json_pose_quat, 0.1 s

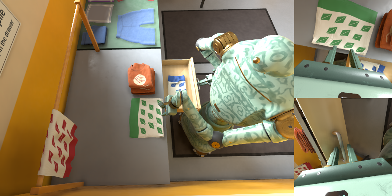R 68 -265 722, 76 -30 -57, -54 21 -82, 27. L 469 -113 910, 35 -13 -93, -38 -93 -1, 40. Base. Camera 695 180 1896, -15 -38 -91, -92 39 -1
{"right": {"position": [0.068, -0.265, 0.722], "rotation": [0.258, -0.501, 0.732, -0.382], "gripper": 0.027}, "left": {"position": [0.469, -0.113, 0.910], "rotation": [0.033, 0.963, -0.188, 0.188], "gripper": 0.040}, "base": [0.000, 0.000, 0.000]}

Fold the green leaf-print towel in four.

{"right": {"position": [0.055, -0.260, 0.730], "rotation": [0.258, -0.505, 0.733, -0.376], "gripper": 0.031}}
